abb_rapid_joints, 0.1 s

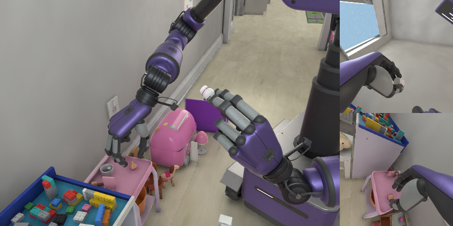R joints 15 47 -30 107 11 -63 60, 681 -497 355, -1 1 -100, 95 -30 -1, 48, tips 26 45 218, 42 119 219, 11 119 219, -17 71 115, -37 68 105. L joints 23 9 -53 77 5 59 68, 567 -165 685, -3 -94 33, -61 -24 -75, 25, tips 26 -54 217, 42 -103 219, 11 -105 219, -18 -75 98, -39 -73 89. Torso joints 244. Camera 1165 252 1078, -59 -62 -51, -71 70 -4
T_ROB_R: MoveAbsJ [15.4,47.2,-30.4,107.3,11.0,-63.0,59.9], vmax, fine, tool0;
T_ROB_R: g_MoveTo 48.2;
T_ROB_R: Set_thumb [26.3,44.8,217.5];
T_ROB_R: Set_index [41.6,119.0,219.4];
T_ROB_R: Set_middle [11.3,119.4,219.2];
T_ROB_R: Set_ring [-17.2,70.7,115.4];
T_ROB_R: Set_little [-37.4,67.8,104.7];
T_ROB_L: MoveAbsJ [23.1,8.6,-52.7,77.0,5.0,58.8,68.4], vmax, fine, tool0;
T_ROB_L: g_MoveTo 24.7;
T_ROB_L: Set_thumb [26.1,-53.5,217.2];
T_ROB_L: Set_index [41.8,-103.4,218.9];
T_ROB_L: Set_middle [11.1,-105.3,218.8];
T_ROB_L: Set_ring [-17.6,-75.3,97.8];
T_ROB_L: Set_little [-38.5,-73.4,88.8];
Set_torso [244.2];

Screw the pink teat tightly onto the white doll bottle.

T_ROB_R: MoveAbsJ [14.9,47.1,-30.3,107.3,10.2,-62.5,60.3], vmax, fine, tool0;
T_ROB_R: g_MoveTo 48.4;
T_ROB_R: Set_thumb [26.3,45.4,217.5];
T_ROB_R: Set_index [41.6,118.4,219.3];
T_ROB_R: Set_middle [11.3,119.5,219.1];
T_ROB_R: Set_ring [-17.2,70.7,115.6];
T_ROB_R: Set_little [-37.1,67.9,104.7];
T_ROB_L: MoveAbsJ [23.1,8.6,-52.7,76.9,5.0,58.9,68.4], vmax, fine, tool0;
T_ROB_L: g_MoveTo 9.7;
T_ROB_L: Set_thumb [28.1,-73.5,212.1];
T_ROB_L: Set_index [39.9,-93.8,215.8];
T_ROB_L: Set_middle [10.6,-95.4,214.8];
T_ROB_L: Set_ring [-18.2,-76.2,97.7];
T_ROB_L: Set_little [-37.6,-73.4,89.0];
